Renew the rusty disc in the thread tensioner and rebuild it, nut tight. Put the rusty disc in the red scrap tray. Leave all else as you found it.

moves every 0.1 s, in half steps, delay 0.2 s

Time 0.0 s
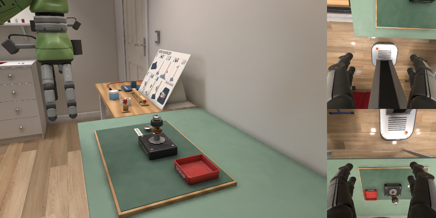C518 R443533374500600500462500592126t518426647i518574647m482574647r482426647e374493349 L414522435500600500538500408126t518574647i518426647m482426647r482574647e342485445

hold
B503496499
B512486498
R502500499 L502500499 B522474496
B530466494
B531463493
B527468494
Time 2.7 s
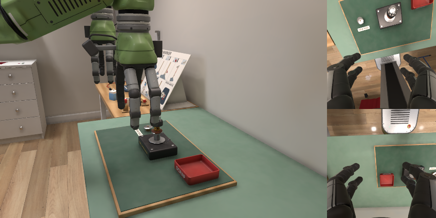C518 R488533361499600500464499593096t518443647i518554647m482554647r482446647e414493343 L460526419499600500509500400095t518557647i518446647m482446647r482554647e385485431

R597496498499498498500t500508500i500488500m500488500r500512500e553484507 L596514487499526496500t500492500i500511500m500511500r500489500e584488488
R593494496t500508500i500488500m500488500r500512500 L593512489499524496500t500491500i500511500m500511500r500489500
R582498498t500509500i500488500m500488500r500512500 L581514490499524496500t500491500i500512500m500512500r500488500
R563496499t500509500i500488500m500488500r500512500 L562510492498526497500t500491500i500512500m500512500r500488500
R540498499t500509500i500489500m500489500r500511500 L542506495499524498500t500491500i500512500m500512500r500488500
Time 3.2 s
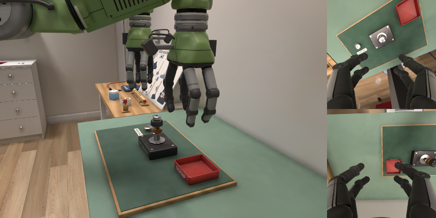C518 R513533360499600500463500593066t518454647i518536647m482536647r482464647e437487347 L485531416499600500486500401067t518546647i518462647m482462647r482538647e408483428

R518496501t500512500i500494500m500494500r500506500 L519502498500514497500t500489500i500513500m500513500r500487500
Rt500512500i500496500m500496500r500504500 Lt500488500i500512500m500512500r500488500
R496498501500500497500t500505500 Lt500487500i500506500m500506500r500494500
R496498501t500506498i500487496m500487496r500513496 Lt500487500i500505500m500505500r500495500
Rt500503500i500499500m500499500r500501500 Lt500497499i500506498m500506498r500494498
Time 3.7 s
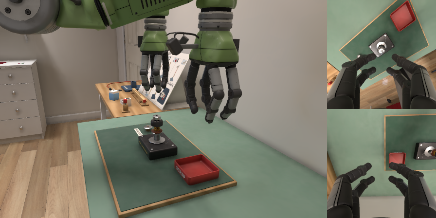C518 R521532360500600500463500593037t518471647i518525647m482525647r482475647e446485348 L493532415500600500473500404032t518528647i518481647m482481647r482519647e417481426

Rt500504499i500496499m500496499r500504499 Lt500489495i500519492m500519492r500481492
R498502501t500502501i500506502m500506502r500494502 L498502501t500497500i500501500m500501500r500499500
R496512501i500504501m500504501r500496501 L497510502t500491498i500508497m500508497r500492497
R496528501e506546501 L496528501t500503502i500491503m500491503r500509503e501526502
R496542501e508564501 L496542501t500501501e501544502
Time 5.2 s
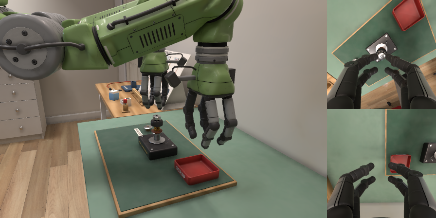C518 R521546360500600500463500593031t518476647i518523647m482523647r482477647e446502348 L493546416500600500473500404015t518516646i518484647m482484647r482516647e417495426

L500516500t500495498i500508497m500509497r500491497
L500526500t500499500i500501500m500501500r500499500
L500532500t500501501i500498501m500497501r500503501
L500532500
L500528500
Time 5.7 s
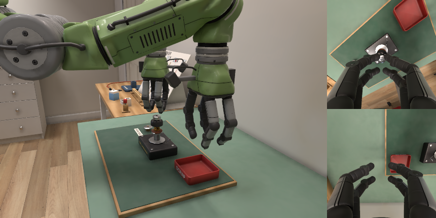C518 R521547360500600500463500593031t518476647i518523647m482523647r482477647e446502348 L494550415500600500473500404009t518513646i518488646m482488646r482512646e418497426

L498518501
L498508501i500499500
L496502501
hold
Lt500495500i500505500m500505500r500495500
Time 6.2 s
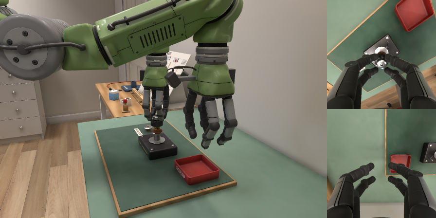C518 R521547360500600500463500593031t518476647i518523647m482523647r482477647e446502348 L494556415500600500473500404014t518515647i518485646m482485647r482515647e418499426

hold
Lt500495500i500505500m500505500r500495500
Lt500495500i500505500m500505500r500495500
Lt500495500i500505500m500505500r500495500
Lt500495500i500505500m500505500r500495500
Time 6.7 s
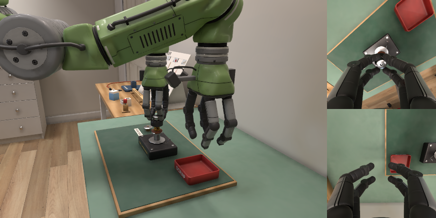C518 R521547360500600500463500593031t518476647i518523647m482523647r482477647e446502348 L494556415500600500473500404003t518509647i518490647m482490647r482510647e417499426

L498498501500478500500t500494497i500508496m500508496r500492496
L498498501500436500500t500486493i500519490m500519490r500481490
L498498501500406500500t500485492i500521489m500521489r500479489
L498498501499394498500t500483491i500524487m500524487r500477487
L498498501499394498500t500481489i500527484m500527484r500474484
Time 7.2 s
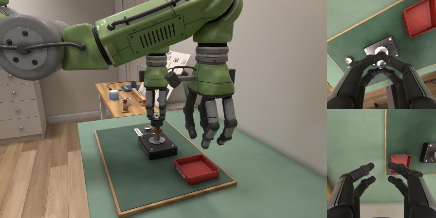C518 R521547360500600500463500593031t518476647i518523647m482523647r482477647e446502348 L494556415500600500502500400000t519505646i518494646m482494646r482505646e418500426

L497498502500394500500t500478487i500530481m500531481r500470481
L498498501500392500500t500476485i500533477m500534477r500467477
L497498500500392500500t500473483i500536474m500536474r500464474
L498498501500394500500t500473482i500538472m500536473r500464473
L498498501500394500500
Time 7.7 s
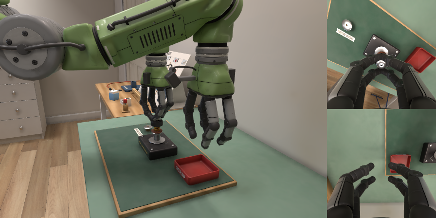C518 R521547360500600500463500593031t518476647i518523647m482523647r482477647e446502348 L494556415500600500584500446000t519504646i518495646m482496645r482503645e418504426

L497498502500394500500
L497498502500394500500
L498498501500394500500
L498498501500394500500
L497498502500394500500
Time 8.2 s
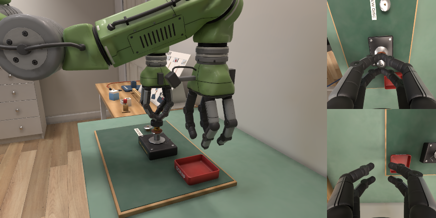C518 R521547360500600500463500593031t518476647i518523647m482523647r482477647e446502348 L494556415500600500592500538000t519504646i518495646m482496646r482503645e419507426

L496498501500394500500
L497500500498394501500
L497500500498392501500
L497498502500392500500
L497498502500394500500
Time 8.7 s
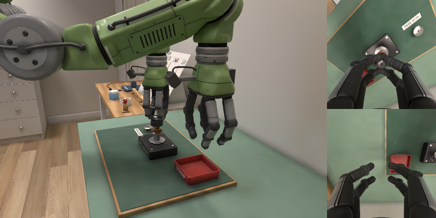C518 R521547360500600500463500593031t518476647i518523647m482523647r482477647e446502348 L494556415500600500511500599000t519504646i518495646m482495646r482503645e420510426

L497498500500394500500m500538472
L497500500500394500500
L497498500500394500500r500466474
L498498501500394500500
L498498501500394500500r500466475
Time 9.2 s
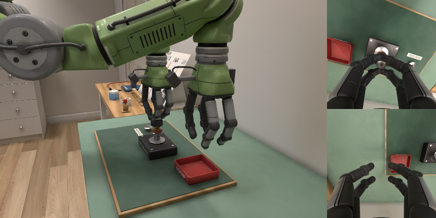C518 R521547360500600500463500593031t518476647i518523647m482523647r482477647e446502348 L494556415500600500431500573000t519504646i518495646m482495646r482502644e420512426

L498498501500394500500
L497498500500394500500
L498498501500392500500m500539471
L498498501500404500500t500476484i500534476m500536474r500470478
L498498501500424500500t500489493i500518489m500520487r500485491
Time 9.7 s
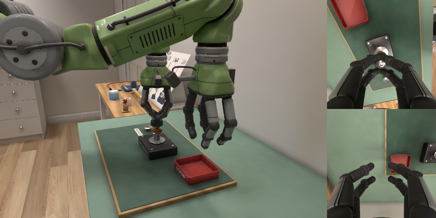C518 R521547360500600500463500593031t518476647i518523647m482523647r482477647e446502348 L494556415500600500401500485000t519504646i518495646m482494647r482502644e421514426

L498498501500452500500t500505499i500498499m500500497r500505500
L496500501500478500500t499510501i500490501m500492499r500513502
hold
hold
Lt500502500
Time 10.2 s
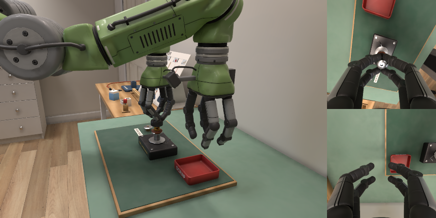C518 R521547360500600500463500593031t518476647i518523647m482523647r482477647e446502348 L494556415499600500420499440006t518512646i518490646m482489646r482510645e421515426

L498498501
L498498501499508498500
L498498501499544498500
L497498502500584500500
L496498501502604499500
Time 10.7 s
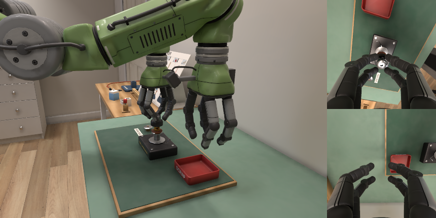C518 R521547360500600500463500593031t518476647i518523647m482523647r482477647e446502348 L494556415500600499417500445014t518515646i518485647m482485646r482515646e421515426

L497498500502608499500
L498498501500608500500
L497498502500608500500
L497498502500608500500
L496498501500608500500
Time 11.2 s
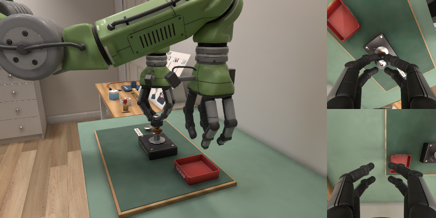C518 R521547360500600500463500593031t518476647i518523647m482523647r482477647e446502348 L494556415500600500406500535014t518515646i518485647m482485646r482515646e420514426

L497498500500608500500
L497498500500608500500
L498498501500608500500
L498498501499608498500
L497498502500608500500
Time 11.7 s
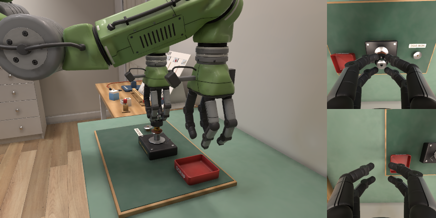C518 R521547360500600500463500593031t518476647i518523647m482523647r482477647e446502348 L494556415500600500477500597014t518515646i518485647m482485646r482515646e420512426

L497498502500608500500
L497498500500608500500
L497500500500608500500
L498498501499608498500
L497498502499610498500
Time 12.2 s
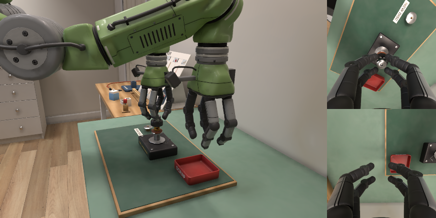C518 R521547360500600500463500593031t518476647i518523647m482523647r482477647e446502348 L494556415500600500568500573014t518515646i518485647m482485646r482515646e419509426

L497498502502608499500
L497498500502608499500
L497498500500608500500
L496498501500608500500
L497496502499608498500
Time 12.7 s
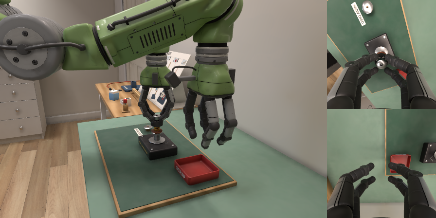C518 R521547360500600500463500593031t518476647i518523647m482523647r482477647e446502348 L494556415500600500596500474014t518515646i518485647m482485646r482515646e419506426

L498498501499608498500
L498498501500608500500
L498498501500608500500
L497498500500610500500
L496500501500606500500t500497500i500503500m500502500r500498500
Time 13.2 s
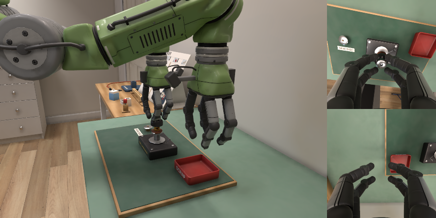C518 R521547360500600500463500593031t518476647i518523647m482523647r482477647e446502348 L494555415500600500541500409014t518515646i518485647m482485646r482515646e418503426

L497498502499586498500t500495500i500505500m500505500r500496500
L498498501499562498500i500505500r500496500
L498498501500534500500t500495500i500505500m500505500r500496500
Re503502500 L496500501500512500500t500495500i500505500m500505500r500496500e502486499
Lt500495500i500505500m500505500r500496500
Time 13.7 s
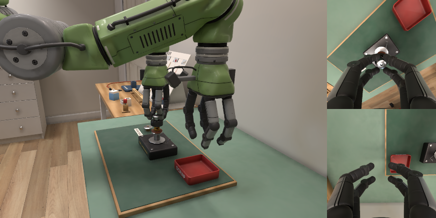C518 R521547360500600500463500593031t518476647i518523647m482523647r482477647e446502348 L494555415500600500466500406004t518510646i518490647m482489646r482511646e418500426

Li500504500m500505500r500495500
L497500502500492500500r500495500
L498498501500458500500t500489495i500516492m500514493r500486493
L498498501500418500500t500481490i500527484m500525485r500476486
L498498501500398500500t500481489i500527483m500526484r500475485
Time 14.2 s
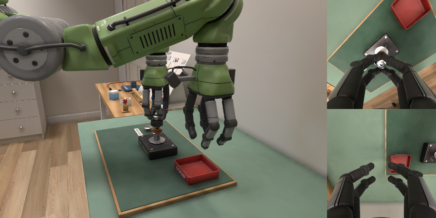C518 R521547360500600500463500593031t518476647i518523647m482523647r482477647e446502348 L494555415500600500469500405000t518506647i518493648m482494647r482507647e418499426

L497498502500394500500t500479488i500530481m500529482r500473483
L497498502500392500500t500477486i500533478m500532479r500470480
L497498500500392500500t500475484i500536475m500535476r500466477
L498498501500394500500t500472482i500539471m500537472r500464473
L498496501500394500500
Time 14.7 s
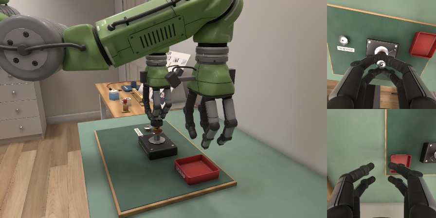C518 R521547360500600500463500593031t518476647i518523647m482523647r482477647e447502348 L494556415500600500558500418000t518504646i518495647m482496646r482505646e418502426

L498496501500394500500
L497498500500394500500
L496498501500392500500
L496498501500392500500
L498498501500394500500
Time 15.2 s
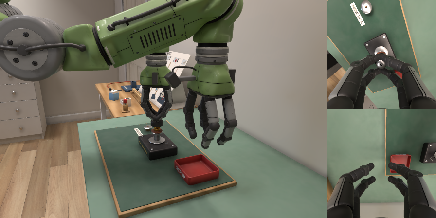C518 R521547360500600500463500593031t518476647i518523647m482523647r482477647e446502348 L494556415500600500600500501000t518504646i518495646m482496646r482505645e418505426

L498498501500394500500
L498498501500394500500
L498498501500392500500
L497498500498392501500
L497498500498394501500
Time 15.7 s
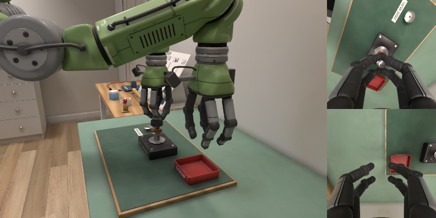C518 R521547360500600500463500593031t518476647i518523647m482523647r482477647e446502348 L494555415500600500555500583000t518504646i518495647m482496646r482505645e419508426

L497498502500394500500
L497498502500394500500
L497498500500394500500
L498498501500394500500
L498498501500392500500
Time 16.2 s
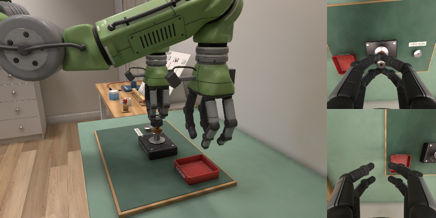C518 R521547360500600500463500593031t518476647i518523647m482523647r482477647e447502348 L494555415500600500463500593000t518504646i518495646m482496646r482505645e419511426

L498498501500392500500
L497498502500394500500
L497498502500394500500
L498498501500392500500
L498498501500396500500t500473482r500465474
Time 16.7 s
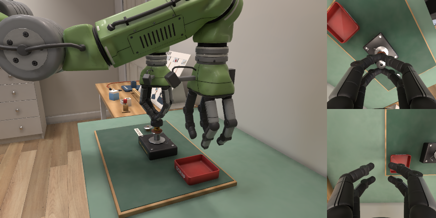C518 R521547360500600500463500593031t518476647i518523647m482523647r482477647e447502348 L494555415500600500402500521000t518504646i518495646m482496646r482505645e420513426

L496498501499414498500t500481488i500529481m500527482r500473483
L496498501499438498500t500498496i500508494m500506495r500494496
L498498501500466500500t500509500i500492499m500491500r500509501
L498498501t500510501i500490501m500490501r500511502
L497498500500498500500
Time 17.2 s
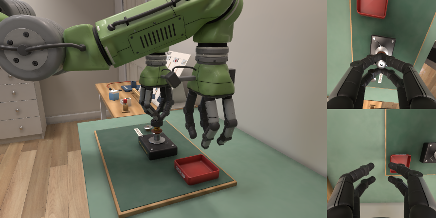C518 R521547360500600500463500593031t518476647i518523647m482523647r482477647e447502348 L494555415500600499414500449000t519506645i518495646m482494645r482505645e420514426

L496500501i500495501
hold
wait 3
L496496501
hold
hold
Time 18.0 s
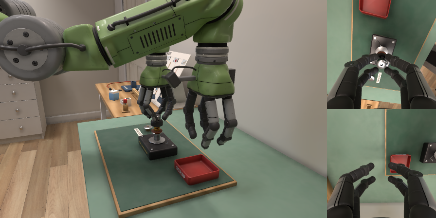C518 R521547360500600500463500593031t518476647i518523647m482523647r482477647e446502348 L494555415500600500415500447014t519515647i518485647m482485647r482515647e420514426

hold
L498498501500544500500
L498498501500588500500
L497498502500606500500
L497500502500608500500
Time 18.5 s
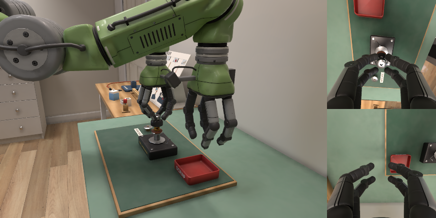C518 R521547360500600500463500593031t518476647i518523647m482523647r482477647e446502348 L494555415500600500406500465014t519515647i518485647m482485647r482515647e420514426

L496500501500608500500
L497498500499608498500
L497498500499608498500
L498498501500608500500
L497500502500608500500
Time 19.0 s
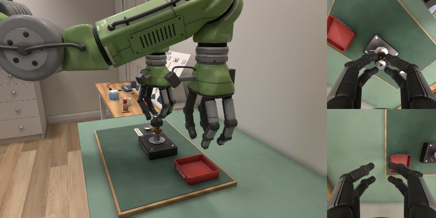C518 R521547360500600500463500593031t518476647i518523647m482523647r482477647e446502348 L494555415500600500419500559014t519515647i518485647m482485647r482515647e420513426

L497500502500610500500
L497498502500608500500
L497498500500608500500
L497498500499608498500
L498498501499610498500
